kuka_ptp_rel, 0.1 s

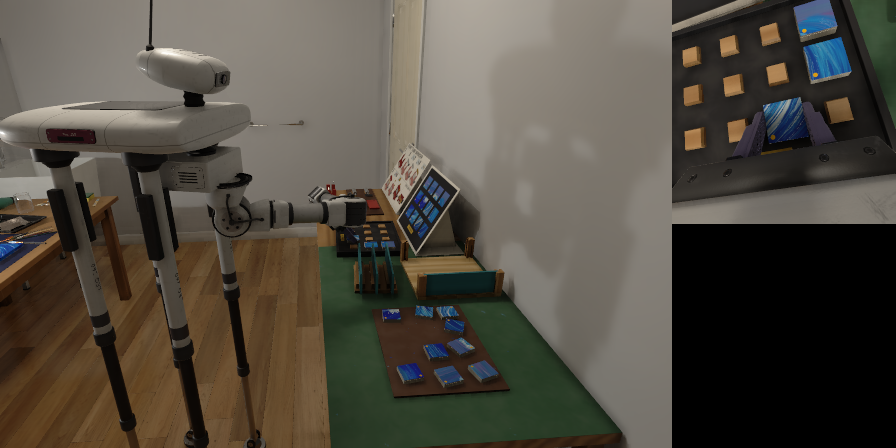R joints -25 85 -100 102 -132 97 115, 493 515 35, 60 15 -79, 24 -97 0, 49. Torso joints 678. Base. Camera 781 -1004 725, -21 90 -38, 97 22 -2

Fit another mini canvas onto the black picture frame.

GRIP(64.1)
